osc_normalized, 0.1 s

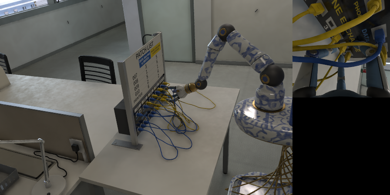R 662 -77 92, 88 -1 -47, 23 -87 45, 38, tips 0 -22 145, 37 21 151, -15 8 144. Base. Camera 61 1359 938, 41 -78 -47, -90 -41 -12

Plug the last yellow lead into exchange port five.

[-0.011, 0.001, 0.000, 0.000, 0.000, 0.000, 0.10, 0.000, 0.006, 0.008, -0.017, -0.008, 0.000, -0.009, 0.005, 0.001, 0.000, 0.000, 0.000]
